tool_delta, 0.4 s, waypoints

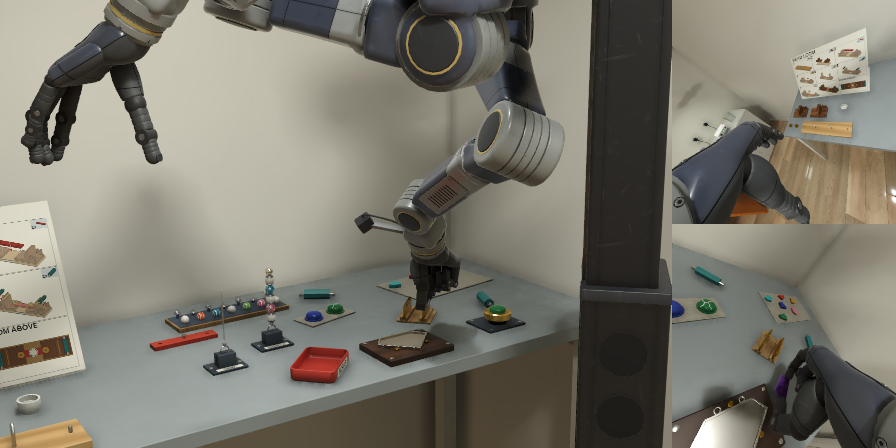R 145 527 1533, 0 100 0, 32 0 95, 17, tips 17 24 107, 17 68 108, 6 45 64, -10 42 57, -22 41 52. L -250 147 951, 0 100 0, 96 0 -27, 96, tips 15 12 123, 21 -106 124, 4 -106 125, -13 -107 122, -28 -104 102. Base. Camera 586, -1 24 97, 100 3 0

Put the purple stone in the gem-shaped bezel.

R501464526500500501485t500502499i501495498m500500500r500500500l500500500 L500500500 B500500500
